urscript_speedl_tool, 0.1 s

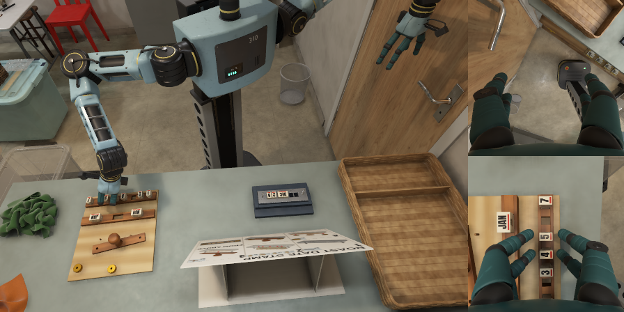R -477 812 457, -42 91 -4, -10 -1 99, 35, tips 19 -25 131, 19 26 131, -19 25 131, -19 -25 131. L 505 515 778, 0 100 0, -84 0 -55, 112, tips 19 66 131, 19 -66 131, -19 -66 131, -19 66 131. Base. Camera 863, -4 80 60, 100 5 0

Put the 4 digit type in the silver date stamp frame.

speedl(in_tool([0.000, 0.000, 0.000, 0.00, 0.00, 0.00]), a=5) # right
rq_move(175) # right
set_thumb([0.000, 0.000, 0.000]) # right
set_index([0.000, 0.000, 0.000]) # right
set_middle([0.000, 0.000, 0.000]) # right
set_ring([0.000, 0.000, 0.000]) # right
speedl(in_tool([0.000, 0.000, 0.000, 0.00, 0.00, 0.00]), a=5) # left
rq_move(0) # left
set_thumb([0.000, 0.000, 0.000]) # left
set_index([0.000, 0.000, 0.000]) # left
set_middle([0.000, 0.000, 0.000]) # left
set_ring([0.000, 0.000, 0.000]) # left
set_base([0.000, 0.000, 0.00])
